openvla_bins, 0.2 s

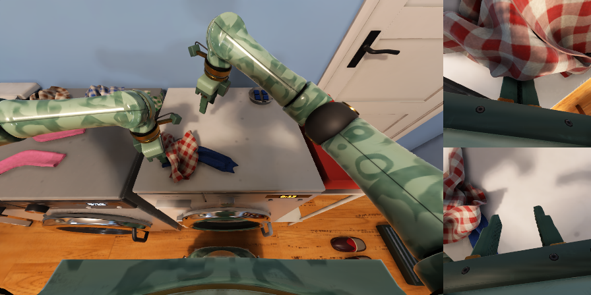R -48 -144 496, -27 45 85, 46 -72 52, 47. L -197 36 499, 1 59 80, 40 74 -55, 3. Base. Head 0 54. Camera 1294, 0 -58 -81

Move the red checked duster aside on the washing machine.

112 144 119 128 135 139 116 128 128 128 128 128 128 5 128 128 128 128 128
